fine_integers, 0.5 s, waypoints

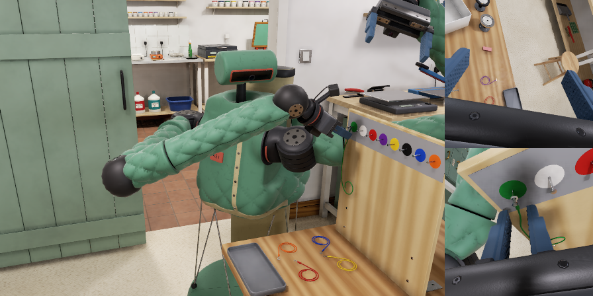R 214 436 336, -72 48 -50, 63 76 -18, 20. L 355 563 583, 78 14 -61, 41 -85 33, 110. Camera 1232 701 637, -79 -52 -33, -55 83 0
21426,43551,33591,-8100,-19356,-2313,2016,35466,56290,58319,26005,8040,13364,11000

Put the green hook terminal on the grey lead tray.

20572,44196,33046,-8106,-19356,-2324,2016,35447,56266,58338,25999,8030,13390,11000
